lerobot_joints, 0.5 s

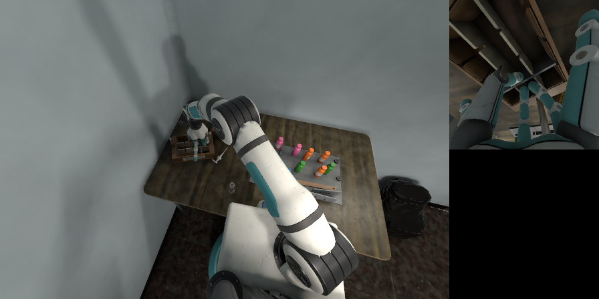R joints -44 65 69 -2 47 114, 534 448 68, 0 -4 -100, 37 -93 3, 16, tips 0 -16 147, 110 -36 132, 9 13 146, -9 13 147, -110 -36 132. Torso joints 742. Base. Camera 10 204 923, 51 10 -86, 20 -98 0
{"j1.pos": -43.9, "j2.pos": 64.9, "j3.pos": 69.0, "j4.pos": -2.0, "j5.pos": 47.4, "j6.pos": 113.6, "grip.pos": 10, "thumb_x.pos": 0.0, "thumb_y.pos": -15.9, "thumb_z.pos": 147.0, "index_x.pos": 109.6, "index_y.pos": -35.7, "index_z.pos": 132.0, "middle_x.pos": 9.3, "middle_y.pos": 13.3, "middle_z.pos": 146.5, "ring_x.pos": -9.3, "ring_y.pos": 13.1, "ring_z.pos": 146.6, "little_x.pos": -110.4, "little_y.pos": -35.7, "little_z.pos": 131.6, "t1.pos": 742.3, "forward.pos": 0.0, "left.pos": 0.0, "turn_left.pos": 0.0}

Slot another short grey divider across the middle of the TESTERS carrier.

{"j1.pos": -41.9, "j2.pos": 49.5, "j3.pos": 81.7, "j4.pos": -0.2, "j5.pos": 48.5, "j6.pos": 113.7, "grip.pos": 9, "thumb_x.pos": 0.0, "thumb_y.pos": -15.4, "thumb_z.pos": 147.0, "index_x.pos": 112.2, "index_y.pos": -37.0, "index_z.pos": 129.7, "middle_x.pos": 9.3, "middle_y.pos": 12.3, "middle_z.pos": 146.5, "ring_x.pos": -9.4, "ring_y.pos": 12.2, "ring_z.pos": 146.6, "little_x.pos": -113.6, "little_y.pos": -36.6, "little_z.pos": 128.4, "t1.pos": 742.3, "forward.pos": 0.0, "left.pos": -0.1, "turn_left.pos": 0.0}
